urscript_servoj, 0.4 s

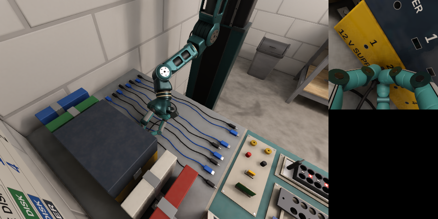R joints 10 -2 80 53 -54 9, 543 10 46, 90 -2 -43, 18 -89 42, 1, tips 0 -12 151, 1 0 146, -12 7 151. Torso joints 771. Base. Camera 740 236 542, -53 -36 -77, -59 81 3
servoj([0.1771, -0.0309, 1.3905, 0.9230, -0.9485, 0.1610])
rq_move(253)
set_thumb([0.000, -0.012, 0.151])
set_index([0.001, 0.000, 0.146])
set_middle([-0.012, 0.007, 0.151])
set_torso([0.771])
set_base([0.000, 0.000, 0.0000])

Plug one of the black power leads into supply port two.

servoj([0.1532, -0.0076, 1.3708, 0.8870, -0.9123, 0.1770])
rq_move(243)
set_thumb([0.000, 0.008, 0.139])
set_index([-0.011, -0.007, 0.136])
set_middle([0.013, -0.008, 0.133])
